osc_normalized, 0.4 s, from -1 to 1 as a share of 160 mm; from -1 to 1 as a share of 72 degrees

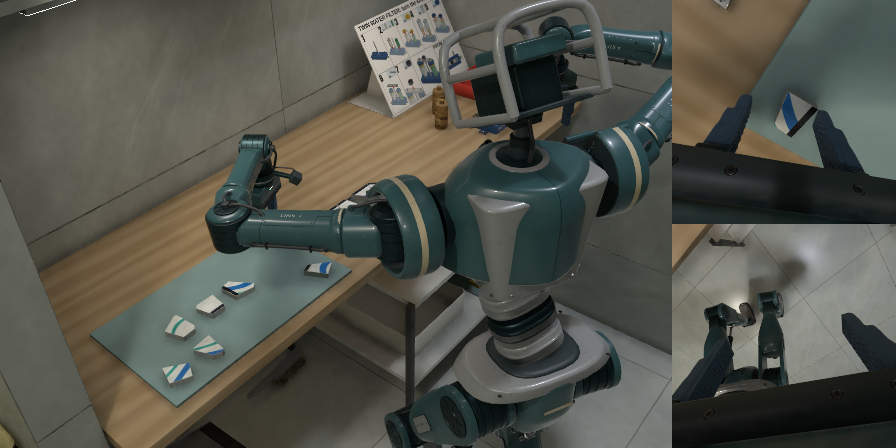R 293 -253 265, 0 0 -100, 0 -100 0, 110. L 506 350 51, 0 0 -100, -75 67 0, 63. Base. Camera -832 646 1033, 76 -27 -59, -37 -93 -6

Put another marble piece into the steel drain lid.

[0.000, 0.000, 0.000, 0.000, 0.000, 0.000, -1.00, -0.013, 0.098, -0.042, 0.000, -0.007, -0.092, -0.14, 0.000, 0.000, 0.000]
